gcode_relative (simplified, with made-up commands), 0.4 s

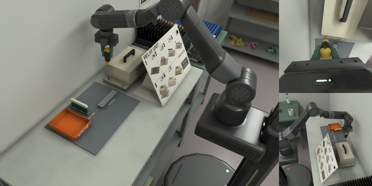R 733 18 198, 0 0 -100, -98 -22 0, 31. Base. Camera 74 901 934, 34 -66 -68, -87 -50 5

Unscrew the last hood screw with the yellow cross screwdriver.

G91 G1 X-1.5 Y-0.2 Z-0.3 A-0.1 B0.1 C-43.9 S22.0
